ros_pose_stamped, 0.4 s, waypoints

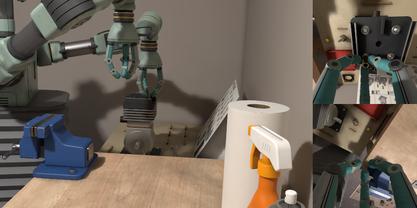R 399 -216 349, 0 0 -100, -25 -97 0, 16, tips 0 -16 147, 14 9 147, -14 8 146. L 505 -16 255, 1 0 -100, -26 97 0, 17, tips 0 16 147, 15 -9 146, -14 -8 147. Base. Camera 314 -1334 494, 16 97 -21, 99 -16 3
right_pose: {position: {x: 0.3994, y: -0.2160, z: 0.3486}, orientation: {x: -0.992, y: 0.128, z: 0.002, w: 0.002}}
right_gripper: {position: 0.0164}
right_thumb: {thumb_x: 0.0000, thumb_y: -0.0163, thumb_z: 0.1466}
right_index: {index_x: 0.0140, index_y: 0.0087, index_z: 0.1467}
right_middle: {middle_x: -0.0136, middle_y: 0.0079, middle_z: 0.1463}
left_pose: {position: {x: 0.5048, y: -0.0162, z: 0.2551}, orientation: {x: -0.130, y: 0.992, z: 0.000, w: 0.003}}
left_gripper: {position: 0.0171}
left_thumb: {thumb_x: 0.0000, thumb_y: 0.0160, thumb_z: 0.1467}
left_index: {index_x: 0.0149, index_y: -0.0087, index_z: 0.1464}
left_middle: {middle_x: -0.0141, middle_y: -0.0084, middle_z: 0.1471}
base: {forward: 0.0000, left: 0.0000, turn_left: 0.000}

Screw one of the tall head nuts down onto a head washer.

right_pose: {position: {x: 0.3995, y: -0.2161, z: 0.3486}, orientation: {x: -0.992, y: 0.128, z: 0.002, w: 0.002}}
right_gripper: {position: 0.0162}
right_thumb: {thumb_x: 0.0000, thumb_y: -0.0164, thumb_z: 0.1466}
right_middle: {middle_x: -0.0138, middle_y: 0.0078, middle_z: 0.1463}
left_pose: {position: {x: 0.5057, y: -0.0155, z: 0.2561}, orientation: {x: 0.092, y: 0.996, z: 0.004, w: 0.004}}
left_gripper: {position: 0.0000}
left_thumb: {thumb_x: 0.0000, thumb_y: 0.0054, thumb_z: 0.1429}
left_index: {index_x: 0.0026, index_y: -0.0015, index_z: 0.1409}
left_middle: {middle_x: -0.0007, middle_y: -0.0003, middle_z: 0.1404}
base: {forward: -0.0001, left: -0.0002, turn_left: 0.000}
